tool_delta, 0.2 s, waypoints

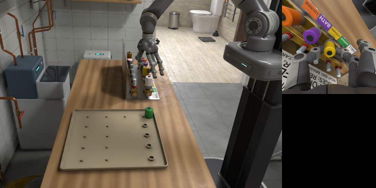R 61 569 1372, 1 100 -1, 72 -1 -69, 30, tips 0 -26 174, 30 95 177, 0 27 176, -30 95 176. Base. Camera 677, 3 47 88, 100 -6 0

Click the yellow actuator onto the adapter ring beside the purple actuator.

R500501508499500500485t500526490i500500500m500456481r500500500 B500500500
